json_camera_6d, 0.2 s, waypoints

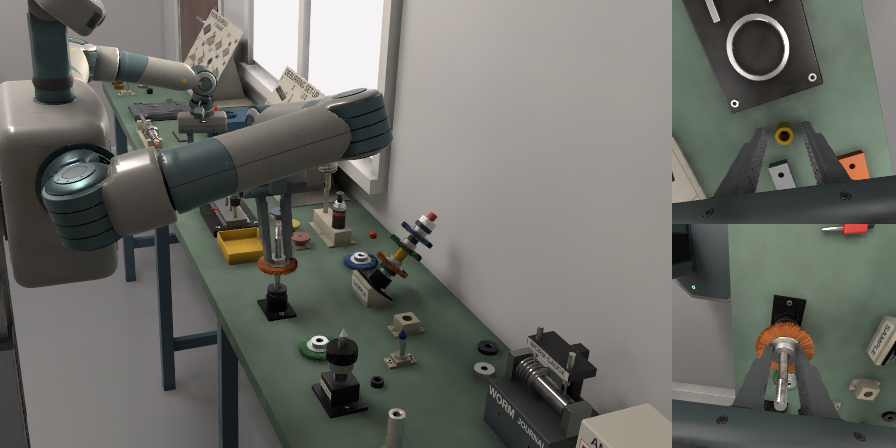R -116 59 1622, 7 99 14, 93 -12 36, 31. L -372 -149 2283, -5 90 43, -98 4 -21, 48. Base. Camera 1730, 5 -90 -43
{"right": {"position": [-0.116, 0.059, 1.622], "rotation": [-0.373, -0.106, 0.922, 0.925, -0.117, 0.361], "gripper": 0.031}, "left": {"position": [-0.372, -0.149, 2.283], "rotation": [0.209, 0.429, -0.879, -0.977, 0.044, -0.210], "gripper": 0.048}, "base": [0.000, 0.000, 0.000]}

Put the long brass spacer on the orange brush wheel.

{"right": {"position": [-0.117, 0.102, 1.642], "rotation": [-0.378, -0.111, 0.919, 0.923, -0.121, 0.365], "gripper": 0.056}, "left": {"position": [-0.372, -0.145, 2.284], "rotation": [0.206, 0.424, -0.882, -0.977, 0.045, -0.206], "gripper": 0.003}, "base": [0.000, 0.000, 0.000]}
